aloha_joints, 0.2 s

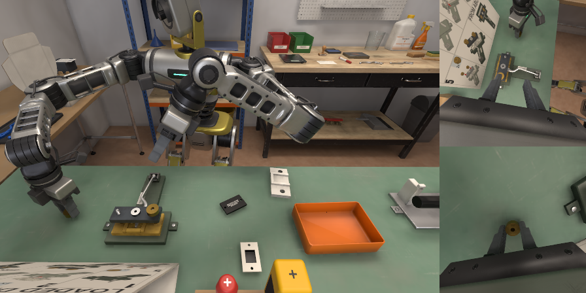R joints 82 37 -84 78 -96 89 -128, 529 -215 884, 0 0 -100, 19 98 0, 29. L joints 81 33 -53 103 -90 89 -14, 460 50 1083, 20 -52 -83, -98 -19 -12, 46. Torso joints 379. Base. Camera 811 259 1384, -78 -15 -60, -19 98 0
[1.406, 0.584, -0.923, 1.804, -1.566, 1.557, -0.240, 0.42, 1.428, 0.650, -1.473, 1.360, -1.682, 1.558, -2.241, 0.26, 0.379, 0.000, 0.000, 0.000]

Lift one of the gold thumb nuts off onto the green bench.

[1.450, 0.496, -1.011, 1.677, -1.593, 1.639, -0.326, 0.42, 1.420, 0.650, -1.476, 1.357, -1.688, 1.548, -2.244, 0.00, 0.379, 0.000, 0.000, 0.000]
